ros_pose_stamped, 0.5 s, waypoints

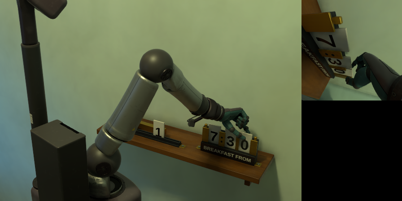R 612 -173 116, 23 -72 -65, 96 26 6, 19, tips 15 23 124, 15 71 125, 6 43 71, -10 40 62, -22 40 56. Camera -673 -927 935, 65 63 -43, 70 -71 0
pose: {position: {x: 0.6116, y: -0.1728, z: 0.1164}, orientation: {x: 0.563, y: 0.713, z: -0.234, w: 0.347}}
gripper: {position: 0.0195}
thumb: {thumb_x: 0.0151, thumb_y: 0.0227, thumb_z: 0.1241}
index: {index_x: 0.0149, index_y: 0.0714, index_z: 0.1252}
middle: {middle_x: 0.0063, middle_y: 0.0430, middle_z: 0.0711}
ring: {ring_x: -0.0098, ring_y: 0.0403, ring_z: 0.0616}
little: {little_x: -0.0218, little_y: 0.0399, little_z: 0.0564}

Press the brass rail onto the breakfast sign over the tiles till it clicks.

pose: {position: {x: 0.6039, y: -0.1316, z: 0.1462}, orientation: {x: 0.562, y: 0.715, z: -0.236, w: 0.342}}
gripper: {position: 0.0196}
thumb: {thumb_x: 0.0150, thumb_y: 0.0224, thumb_z: 0.1241}
index: {index_x: 0.0152, index_y: 0.0715, index_z: 0.1247}
middle: {middle_x: 0.0063, middle_y: 0.0433, middle_z: 0.0737}
ring: {ring_x: -0.0098, ring_y: 0.0404, ring_z: 0.0656}
little: {little_x: -0.0217, little_y: 0.0397, little_z: 0.0594}
